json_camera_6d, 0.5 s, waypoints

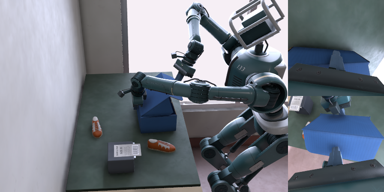R 155 -54 1721, -44 85 28, -46 -48 75, 0. L -43 55 1761, -10 62 78, -11 -79 61, 0. Base. Camera 1073, 0 -84 -54
{"right": {"position": [0.155, -0.054, 1.721], "rotation": [-0.771, -0.204, -0.603, -0.457, -0.483, 0.747], "gripper": 0.000}, "left": {"position": [-0.043, 0.055, 1.761], "rotation": [-0.990, 0.022, -0.142, -0.105, -0.786, 0.610], "gripper": 0.000}, "base": [0.000, 0.000, 0.000]}

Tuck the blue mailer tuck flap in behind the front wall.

{"right": {"position": [0.136, -0.029, 1.735], "rotation": [-0.771, -0.202, -0.603, -0.457, -0.484, 0.746], "gripper": 0.000}, "left": {"position": [-0.044, 0.056, 1.762], "rotation": [-0.990, 0.023, -0.141, -0.105, -0.786, 0.610], "gripper": 0.000}, "base": [0.000, 0.000, 0.000]}
